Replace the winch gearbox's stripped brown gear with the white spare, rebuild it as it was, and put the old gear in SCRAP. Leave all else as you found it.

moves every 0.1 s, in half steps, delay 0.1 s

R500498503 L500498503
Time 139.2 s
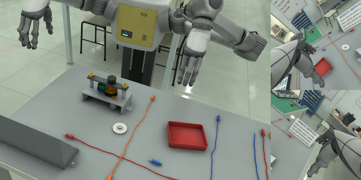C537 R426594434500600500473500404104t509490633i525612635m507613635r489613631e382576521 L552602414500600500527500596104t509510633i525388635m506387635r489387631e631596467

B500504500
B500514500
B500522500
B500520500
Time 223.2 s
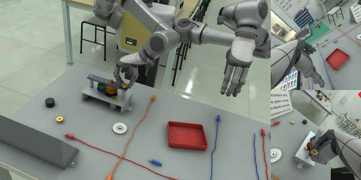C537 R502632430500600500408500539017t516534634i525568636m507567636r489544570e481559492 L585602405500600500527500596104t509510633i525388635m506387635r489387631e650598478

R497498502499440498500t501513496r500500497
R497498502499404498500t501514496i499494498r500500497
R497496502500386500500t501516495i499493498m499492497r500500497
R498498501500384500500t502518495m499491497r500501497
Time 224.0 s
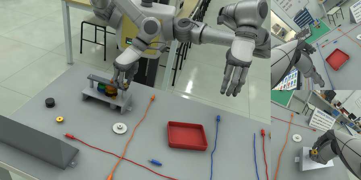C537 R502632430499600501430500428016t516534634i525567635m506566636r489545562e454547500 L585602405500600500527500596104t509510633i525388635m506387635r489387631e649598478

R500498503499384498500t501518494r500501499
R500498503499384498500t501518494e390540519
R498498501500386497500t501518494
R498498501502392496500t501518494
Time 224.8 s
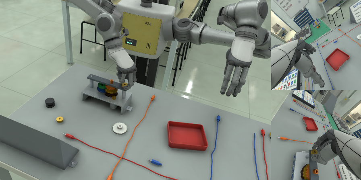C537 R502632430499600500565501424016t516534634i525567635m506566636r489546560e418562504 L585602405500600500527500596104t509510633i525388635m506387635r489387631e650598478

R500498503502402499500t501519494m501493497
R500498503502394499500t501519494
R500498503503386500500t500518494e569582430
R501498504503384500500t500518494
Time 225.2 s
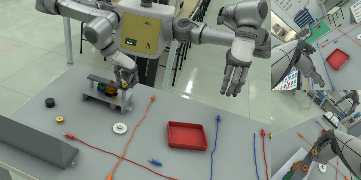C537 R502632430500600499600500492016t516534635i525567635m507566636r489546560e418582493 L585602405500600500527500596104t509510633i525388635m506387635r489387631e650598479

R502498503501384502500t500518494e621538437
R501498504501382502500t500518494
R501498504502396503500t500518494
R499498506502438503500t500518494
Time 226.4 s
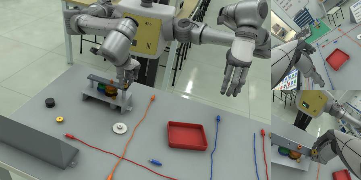C537 R502632430500600500555500584018t515532635i526567635m507567636r489546560e447592479 L585602405500600500527500596104t509510633i525388635m506387635r489387631e650598479

R495496504500580500500i500501500m500502500e416492526
R495498504500600500500t500498500i500504500m500504500
R497498505499610498500t499496500i500505500m500505500r500498504e393470552
R498498504498612497500r500497507
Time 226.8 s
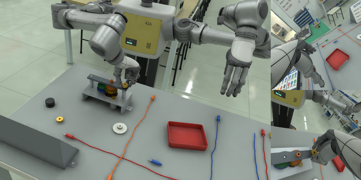C537 R502632429499600500584501554021t515532634i526569635m507568636r489546560e431589484 L585602405500600500527500596104t509510633i525388635m506387635r489387631e650598478

R498496504498612497500i499501500r500497507e429430564
R498498504499608498500t500500499r500499506
R498496504499602498500r500500504
R501498504496598498500t500501500r500501503e525382554
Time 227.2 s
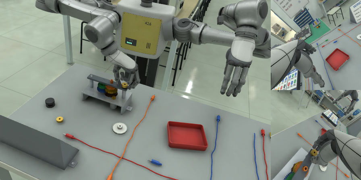C537 R502632430498600501595502469029t515528634i525573635m507573636r489543568e416575497 L585602405500600500527500596104t509510633i525388635m506387635r489387631e650598479

R501498504496592498500e553380547
R499496506497588500500r500500501
R498498504500590500500
R497498502498598501500
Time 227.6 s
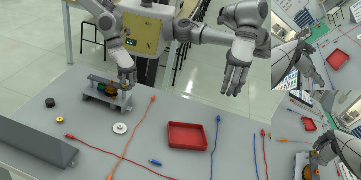C537 R502632430500600501555501417028t515529634i525573635m507573636r489544571e424553506 L585602405500600500527500596104t509510633i525388635m506387635r489387631e650598478

R497498500498606501500e583464488
R500496500497610502500
R501496502497610502500e619470482
R501498502498610504500
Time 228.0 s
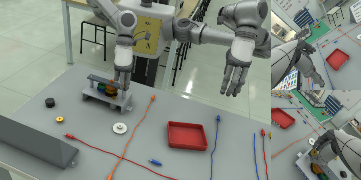C537 R502632430501600501485502401028t515529634i525573635m507573636r489543571e439545506 L585602405500600500527500596104t509510633i525388635m506387635r489387631e650598478

R498498501500610503500
R498498501500612503500e623512474
R500498503500610503500
R501498504501610504500
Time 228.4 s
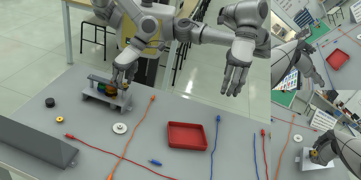C537 R502632429502600500419501441028t515529634i525573635m507573636r489543571e463543502 L585602405500600500527500596104t509510633i525388635m506387635r489387631e650598478

R501498504502610503500
R500500503501610502500e556578448
R500502503501594502500e531580450
R498502504502554503500
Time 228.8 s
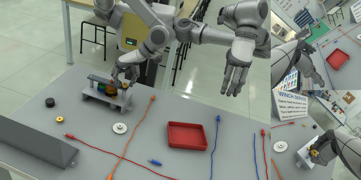C537 R502632430501600499401501516028t515529634i525573635m507573636r489543571e478553495 L585602405500600500527500596104t509510633i525388635m506387635r489387631e649598478

hold
hold
hold
Rt500503500i500499500m500496499
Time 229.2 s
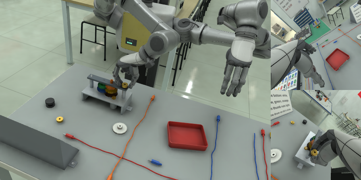C537 R502632430499600500408499539028t515529634i525573635m507573636r489543571e480559492 L585602405500600500527500596104t509510633i525388635m506387635r489387631e649598478

Rt501505500i500496500m500494499
hold
Rt501504500i500496500m500495500
Rt500499500i500496500m499500500
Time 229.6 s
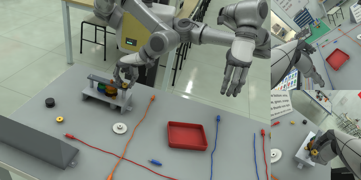C537 R502632430499600500408499539021t515532634i525570635m507568635r489543571e480559491 L585602405500600500527500596104t509510633i525388635m506387635r489387631e649598478

Rm500501500
Rt500503499i500501500m500498499
Rt501510498i500498499m500494498r500500499
Rt501512497i499496499r500500497
Rt501512497i499495499m499494498
R497498502499484498500t501512497i499495499m500493498r500500497
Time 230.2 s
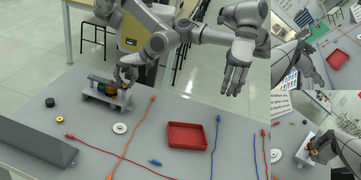C537 R502632430499600500408499539018t516533634i525568635m507568635r489543570e480559491 L585602405500600500527500596104t509510633i525388635m506387635r489387631e649598478

R497498502499442498500t501512496i499495498r500500497e477468516
R498496504500404500500t501512496r500500497
R498496504500386500500t501514496i500495498r500500497e436446533
R497498502499384498500t501515496i500494498m499492497r500501497
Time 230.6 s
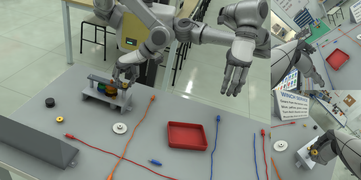C537 R502632430499600500400499492017t516534634i525567635m507567635r489543566e475553495 L585602405500600500527500596104t509510633i525388635m506387635r489387631e650598478

R497496502499384498500t501517495i499493498r500501497
R497496502500386497500t501517495r500501497e392486525
R498498501500386497500t501517495r500501498
R497498502499384498500t501517495r500501498
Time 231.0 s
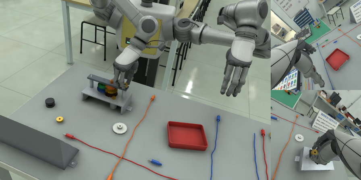C537 R502632430499600501438500421017t516534634i525566635m506567635r489545562e456546501 L585602405500600500527500596104t509510633i525388635m506387635r489387631e650598478

R497498502499384498500t501517495m500492496r500501499e377530516
R497498502500386497500t501517495r500502499
R498498501500390497500t501517495
R498498501500396497500t500516495e431540506
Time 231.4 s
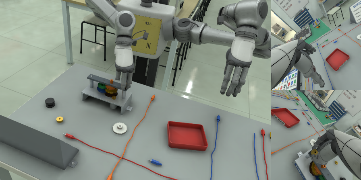C537 R502632430498600501516501401016t516534634i525567635m506567635r489547560e432550505 L585602405500600500527500596104t509510633i525388635m506387635r489387631e650598478

R498496501500406497500t500516495
R498496501500416497500t500516495e467542488
R498496501500418497500t500516495
R498498501500414497500t500517495
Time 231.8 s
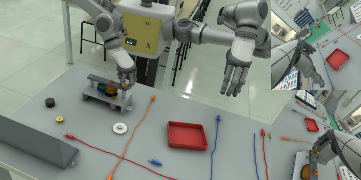C537 R502632430499600500573501432017t516534634i525566635m506567635r489547560e420558505 L585602405500600500527500596104t509510633i525388635m506387635r489387631e650598479

R498498501502406499500t500517495i499494498
R500498500500398500500t500517495m500492497e520604435
R501498502500390500500t500517495
R501496502501384502500t500517495e583574431
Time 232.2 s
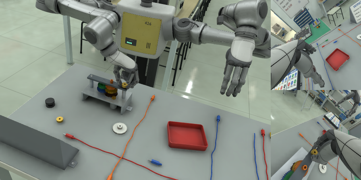C537 R502632430500600499600500494017t516534634i525567635m507566635r489547560e417578495 L585602405500600500527500596104t509510633i525388635m506387635r489387631e650598479

R500498503503382500500t500517494
R501498502503384500500t500517495e631536440
R501498504501388502500t500517495
R501496504501420504500t499516495
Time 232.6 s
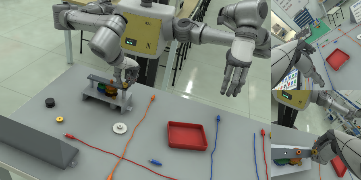C537 R502632429502600500572499569016t516534634i525567635m507566635r489547560e436590482 L585602405500600500527500596104t509510633i525388635m506387635r489387631e650598479

R499496506501464504500t499516495
Rt499516495i499492498
Rt499517495
Rt499514496i499494498m500495498
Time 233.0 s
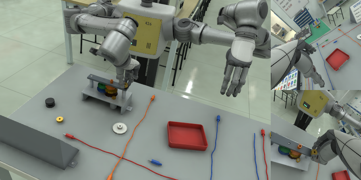C537 R502632429501600500552499585016t516534634i525567635m507565635r489547560e448591479 L585602405500600500527500596104t509510633i525388635m506387635r489387631e650598478

R498496504500502503500t500506498i500497499m500498499
R498496504500504503500t500500499i500501500m500501500
R498496504501522502500t500499500e488494504
R498496504500542500500i500501500m500501500
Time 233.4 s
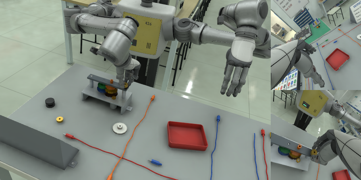C537 R502632429500600500554500584019t516532634i526568635m507566635r489547560e448591479 L585602405500600500527500596104t509510633i525388635m506387635r489387631e650598479

R495496504500570500500t500501500i500501500m500501500
R495498504500594500500t500499500i500503500m500502500e402486534
R495498504500608500500t500498500i500503500m500503500
R498496504497610500500m500503500e404454559
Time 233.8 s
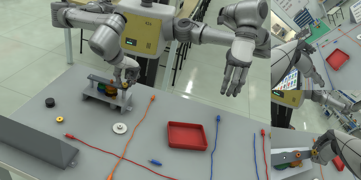C537 R502632429499600501590501544022t515531634i525570635m507568635r489547560e434589483 L585602405500600500527500596104t509510633i525388635m506387635r489387631e650598479

R498496504497610500500m500504500r500498504
R498496504498610497500r500499505e448414567
R498498504498604497500i500501500r500499506
R499498506498596497500r500499506
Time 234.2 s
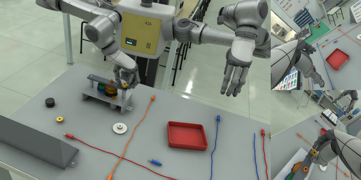C537 R502632430498600501597502476027t515529634i526572635m507572635r489546563e418575496 L585602405500600500527500596104t509510633i525388635m506387635r489387631e650598479

R501498504499588498500r500499505e548382551
R500496503497584500500r500498504
R498496504497582500500
R499498506498590501500e560450511
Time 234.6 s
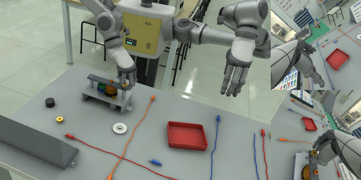C537 R502631430500600501563501422027t515529634i526572635m507573635r489544570e425552507 L585602405500600500527500596104t509510633i525388635m506387635r489387631e650598478

R497500502498600501500
R498500501497608502500e590470488
R500498500497610502500
R503496500497610502500e626476485
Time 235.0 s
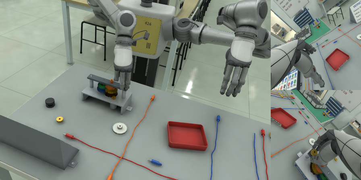C537 R502632430501600501489501401027t515529634i526572635m507573635r489543571e439543508 L585602405500600500527500596104t509510633i525388635m506387635r489387631e650598478

R501496502500610503500
R500496503500610503500e626506479
R498498504500610503500
R500500503500610503500
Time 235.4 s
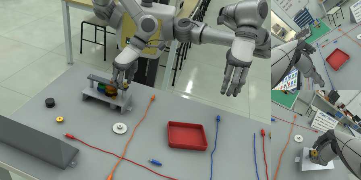C537 R502631430501600500421501438027t515529634i526572635m507573635r489543571e463540506 L585602405500600500527500596104t509510633i525388635m506387635r489387631e650598478

R502500503501610502500
R502502503504610502500e548584439
R501502504504610502500e522598431
R497502505504582502500
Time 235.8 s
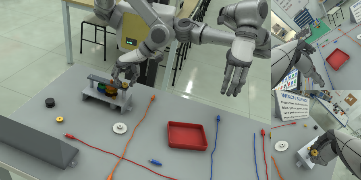C537 R503631429501600499400501502027t515529634i526572635m507573635r489543571e479550498 L585602405500600500527500596104t509510633i525388635m506387635r489387631e649598478

R499500506501540502500
hold
R499498506
hold
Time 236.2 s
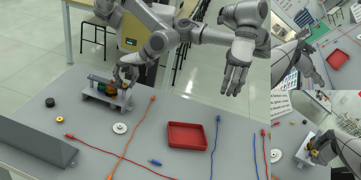C537 R503632430500600500408500539027t515529634i526572635m507573635r489543571e481558492 L585602405500600500527500596104t509510633i525388635m506387635r489387631e650598478

hold
hold
R497498502
hold
hold
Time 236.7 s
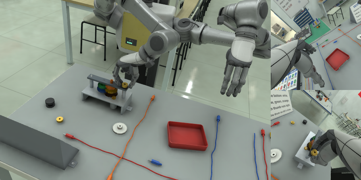C537 R502632430500600500408500539027t515529634i526572635m507573635r489543571e481558492 L585602405500600500527500596104t509510633i525388635m506387635r489387631e650598478

Rt500501500i500501500
Rt501505500i500497500m500497500
R497498502t501506500i500496500m500495500
Rt501505500
Rt500500499i500496500m500495500
Rt500500499i500496500m500495500
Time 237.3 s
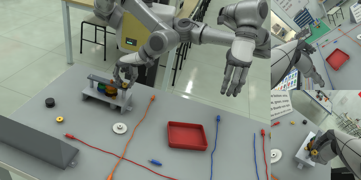C537 R502632430500600500408500539020t515532635i526569635m507568635r489543571e480558492 L585602405500600500527500596104t509510633i525388635m506387635r489387631e650598478

Ri500496500m499500500
Ri500501500m500499500
Rt501508498i499498499m500497498r500500499
Rt501513497i499496499m500494498r500500497
Rt501508498i500497499m500496498
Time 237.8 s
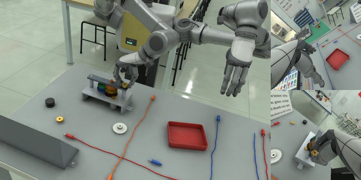C537 R502632430500600500408500539019t515532634i526567635m507566635r489543571e480558492 L585602405500600500527500596104t509510633i525388635m506387635r489387631e650598478

R498498501500472500500t500509498i500496499m500495498r500500497
R497498502500426500500t501510497i499495498r500500497
R498498504499396498500t501511497m500494498r500500497
R498498504499386498500t501513497r500500497
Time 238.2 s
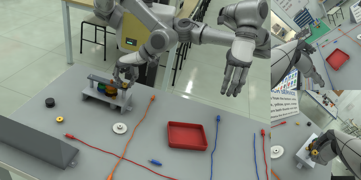C537 R502632429499600500401499516017t516533634i526565635m507566635r489543567e477555494 L585602405500600500527500596104t509510633i525388635m506387635r489387631e650598478

R497498502500384500500t501514496i499495498m500493497r500501497
R498498504500384500500t501516495i499494498m500493497r500501497e397478525
R498498504500384497500t501517495
R497498502500384497500t501516495r500501498e379506522
